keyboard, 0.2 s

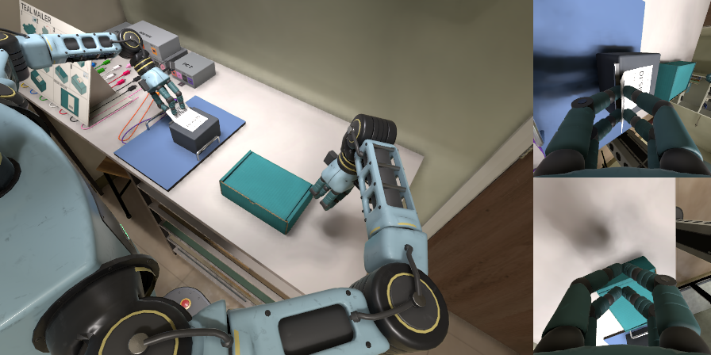R 161 583 381, -20 98 -2, -79 -17 -59, 0, tips 19 -6 130, 19 7 131, -19 6 130, -19 -7 130. L -270 610 736, 54 77 -36, 64 -64 -42, 0, tips 19 7 131, 19 -5 131, -19 -4 131, -19 8 131. Base. Camera 1591, 3 80 61, 100 -3 0

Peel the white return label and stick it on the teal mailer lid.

L> d7 r18 s5
